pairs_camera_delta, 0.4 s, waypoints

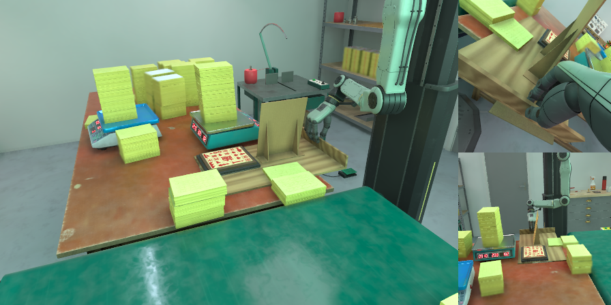R 407 -64 1466, 4 90 44, -94 18 -28, 3, tips 21 44 148, 30 65 150, 6 66 150, -16 66 146. Base. Camera 1439, -4 -90 -44

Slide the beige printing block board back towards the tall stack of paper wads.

position x=-40 y=+6 z=-9 rotation rx=-0.1 ry=+0.8 rz=+0.2 grip=-3 thumb thumb_x=+3 thumb_y=+35 thumb_z=-17 index index_x=-5 index_y=-21 index_z=-10 middle middle_x=+0 middle_y=-11 middle_z=-6 ring ring_x=+0 ring_y=-6 ring_z=-3 | base forward=+0 left=+0 turn_left=-0.1
